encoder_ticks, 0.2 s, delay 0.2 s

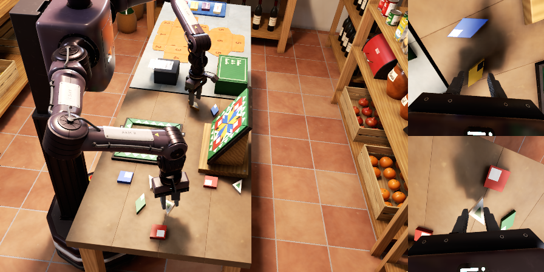R joints 93 82 -113 107 -70 -6 5, 381 -416 62, 0 -1 -100, -95 -32 0, 33. L joints 94 39 -119 102 -63 -2 -61, 452 186 44, 0 0 -100, -52 -85 0, 50. Torso joints 749. Base. Camera 421 -1185 1073, 5 74 -67, 100 0 7
3102,2982,762,3267,1250,1979,2109,33,3119,2497,692,3203,1327,2023,1359,50,749,0,0,2048

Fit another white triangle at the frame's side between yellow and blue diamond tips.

3095,2897,730,3470,1252,1896,2076,27,3118,2496,692,3201,1328,2023,1359,50,750,0,0,2048
